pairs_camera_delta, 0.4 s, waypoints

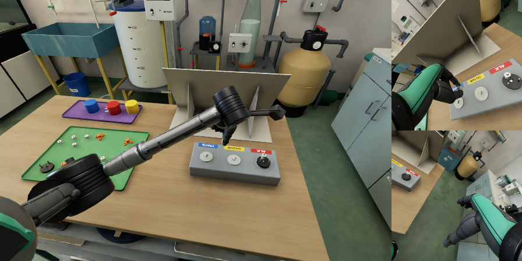R 417 92 301, 1 75 66, 29 -63 72, 96, tips 15 -12 123, 21 106 124, 4 106 125, -13 107 122, -28 104 102. L 88 24 575, 1 72 69, -4 69 -72, 2, tips 15 -34 125, 16 -57 126, 7 -44 66, -10 -41 59, -22 -41 54. Base. Head 17 39. Camera 532, -1 -75 -66

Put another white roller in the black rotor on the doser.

R: position x=+0 y=+0 z=+0 rotation rx=+0.0 ry=+0.0 rz=+0.0 thumb thumb_x=+0 thumb_y=+0 thumb_z=+0 | L: position x=+87 y=+25 z=-18 rotation rx=+0.4 ry=-0.5 rz=-0.3 grip=-2 thumb thumb_x=+0 thumb_y=-9 thumb_z=-2 index index_x=+1 index_y=+8 index_z=-2 middle middle_x=+0 middle_y=+1 middle_z=+1 ring ring_x=+0 ring_y=+0 ring_z=+1 little little_x=+0 little_y=+0 little_z=+0 | base forward=+0 left=+0 turn_left=+0.0
